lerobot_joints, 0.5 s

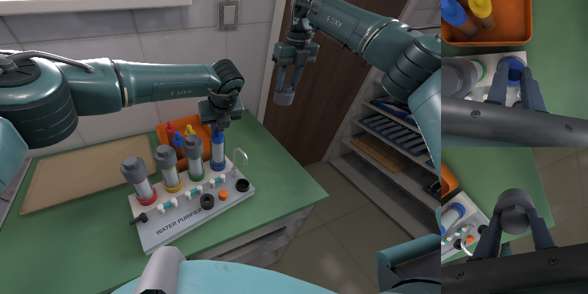R joints 101 36 -90 46 -88 101 -166, 602 -361 1099, 0 1 -100, -6 -100 -1, 36. L joints 101 -12 -109 60 -94 70 76, 558 -126 1010, 42 -1 -91, 0 -100 1, 17. Torso joints 427. Base. Camera 110 -21 1360, 71 -18 -68, -25 -97 0
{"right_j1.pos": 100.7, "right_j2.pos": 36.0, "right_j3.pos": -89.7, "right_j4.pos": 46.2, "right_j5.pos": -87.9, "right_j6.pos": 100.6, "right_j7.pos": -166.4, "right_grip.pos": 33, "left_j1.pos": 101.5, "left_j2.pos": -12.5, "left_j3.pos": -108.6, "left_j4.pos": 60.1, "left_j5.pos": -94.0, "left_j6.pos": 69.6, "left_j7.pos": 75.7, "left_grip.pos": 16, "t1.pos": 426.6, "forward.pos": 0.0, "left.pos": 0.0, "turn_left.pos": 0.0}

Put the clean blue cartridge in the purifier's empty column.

{"right_j1.pos": 100.7, "right_j2.pos": 36.1, "right_j3.pos": -89.7, "right_j4.pos": 46.2, "right_j5.pos": -87.9, "right_j6.pos": 100.6, "right_j7.pos": -166.4, "right_grip.pos": 24, "left_j1.pos": 99.9, "left_j2.pos": -13.0, "left_j3.pos": -109.9, "left_j4.pos": 59.7, "left_j5.pos": -95.2, "left_j6.pos": 68.6, "left_j7.pos": 76.3, "left_grip.pos": 0, "t1.pos": 426.7, "forward.pos": -0.1, "left.pos": -0.1, "turn_left.pos": 0.0}
